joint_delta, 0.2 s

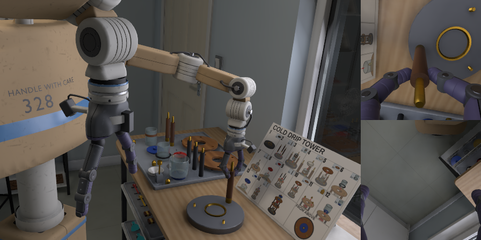R joints 123 23 -102 105 -84 30 80, 366 -182 398, 0 0 -100, 0 100 0, 126, tips 0 -74 146, 0 74 147. L joints 73 43 -82 55 -80 -8 162, 439 440 139, -1 0 -100, -48 -88 0, 16, tips 0 15 145, 0 -17 146. Torso joints 659. Base. Camera 651 -599 687, -35 88 -33, 92 38 5

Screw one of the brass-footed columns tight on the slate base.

R500501500501500500501500 L509510476527512511346485t500482492i500531484 B500500500
